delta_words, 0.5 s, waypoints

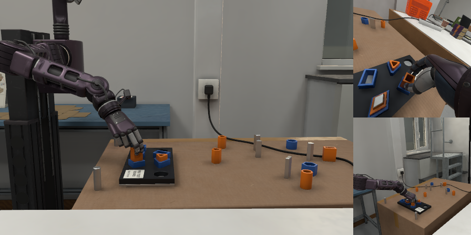R -112 251 849, 30 94 18, 52 0 -86, 21, tips 12 21 104, 20 54 105, 5 55 105, -8 36 47, -19 35 43. Base. Camera 321, 0 19 98, 100 -1 0

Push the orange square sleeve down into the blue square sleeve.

R down 21 away 1 close 15t501512497i499494498m500495498r500500500l501499501
